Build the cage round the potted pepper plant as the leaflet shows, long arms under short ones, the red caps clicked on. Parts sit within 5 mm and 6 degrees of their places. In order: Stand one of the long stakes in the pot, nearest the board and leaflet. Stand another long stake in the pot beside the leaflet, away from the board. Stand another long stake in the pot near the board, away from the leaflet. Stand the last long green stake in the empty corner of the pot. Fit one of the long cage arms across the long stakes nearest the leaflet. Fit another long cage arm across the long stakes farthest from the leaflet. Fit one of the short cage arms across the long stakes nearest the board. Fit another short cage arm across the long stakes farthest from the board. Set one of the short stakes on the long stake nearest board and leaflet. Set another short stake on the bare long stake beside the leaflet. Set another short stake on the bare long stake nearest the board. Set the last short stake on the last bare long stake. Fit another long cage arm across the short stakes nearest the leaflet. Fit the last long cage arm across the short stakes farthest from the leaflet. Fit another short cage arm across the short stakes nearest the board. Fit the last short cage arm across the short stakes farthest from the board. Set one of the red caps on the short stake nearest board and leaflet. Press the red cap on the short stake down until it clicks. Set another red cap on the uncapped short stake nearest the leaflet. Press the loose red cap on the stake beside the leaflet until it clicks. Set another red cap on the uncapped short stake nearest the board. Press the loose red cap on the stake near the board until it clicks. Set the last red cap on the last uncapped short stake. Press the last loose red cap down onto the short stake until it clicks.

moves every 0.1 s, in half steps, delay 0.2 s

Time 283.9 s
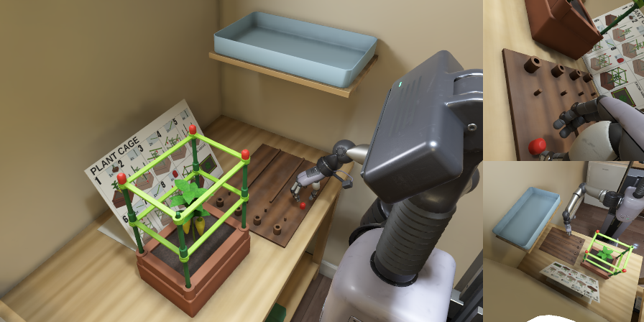C541 R553710452500600500400500496028t513519605i520560605m505559606r492534556e629646409

R496534498499500498500
R496544498
R497540500
R499528498
R499516498
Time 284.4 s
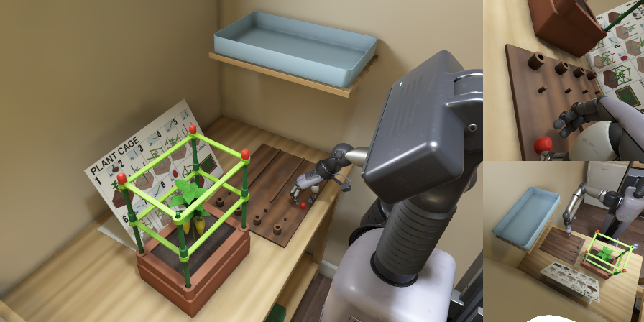C541 R552715451500600500400500495028t513519605i520560605m505559606r492534556e628646410

R499508498
hold
hold
hold
